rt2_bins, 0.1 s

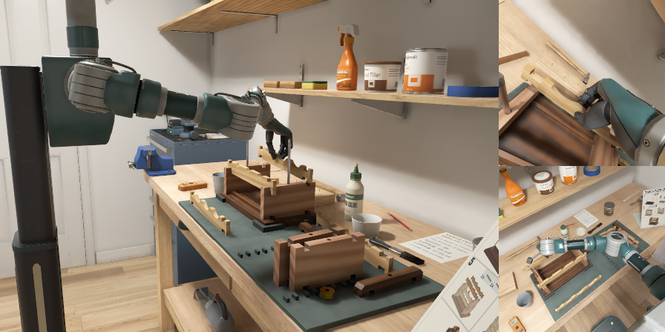R 665 79 187, 0 -2 -100, 100 8 0, 7, tips 15 35 124, 21 58 125, 4 57 125, -12 52 121, -28 54 109. Base. Camera -15 -1171 448, 41 89 -21, 91 -42 1

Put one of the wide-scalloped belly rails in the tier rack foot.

0 128 128 126 125 127 128 255 128 128 128 128 128 128 128 128 128 128 128 128 128 128 128 128 128 128
